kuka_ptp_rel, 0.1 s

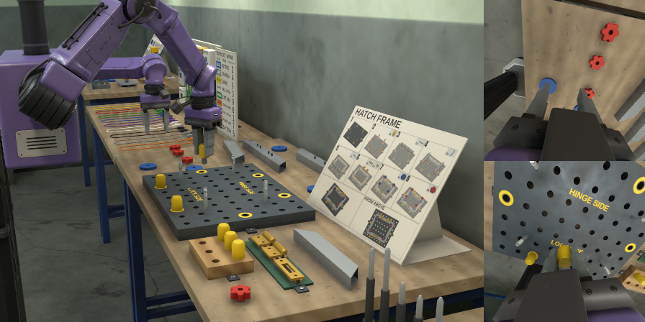R joints 141 -7 34 97 -6 -57 27, 462 -11 964, 0 -1 -100, 57 -82 1, 27. L joints 148 95 31 119 50 111 -98, 400 415 941, 0 0 -100, 100 2 0, 55. Torso joints 753. Base. Camera 98 -1551 1384, 28 92 -27, 95 -30 -1

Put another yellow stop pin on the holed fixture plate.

R: PTP_REL {A1 -3.76, A2 -2.46, A3 2.19, A4 -6.50, A5 -1.07, A6 -3.79, A7 1.67}
R: GRIP(18.2)
L: PTP_REL {A1 0.00, A2 -0.05, A3 -0.06, A4 0.00, A5 0.05, A6 -0.10, A7 0.09}
